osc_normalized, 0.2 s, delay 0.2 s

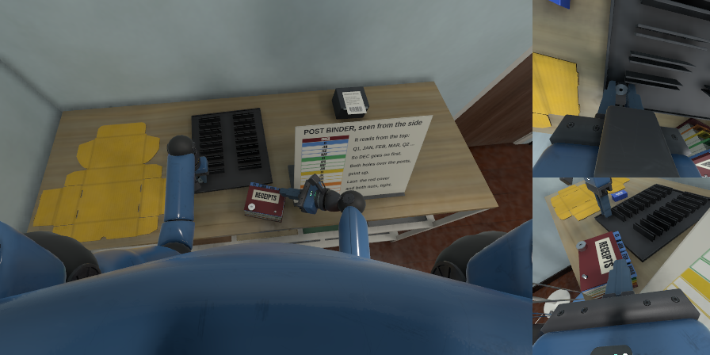R 375 -62 89, 33 81 -49, 93 -38 0, 0. L 453 247 25, 0 1 -100, 14 -99 -1, 22. Base. Head 0 66. Camera 89 0 854, 41 0 -91, 0 -100 0

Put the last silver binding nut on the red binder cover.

[0.000, 0.000, 0.000, 0.000, 0.000, 0.000, 1.00, 0.004, 0.000, 0.042, 0.000, 0.000, 0.000, 0.99, 0.000, 0.000, 0.000, 0.000, 0.000]
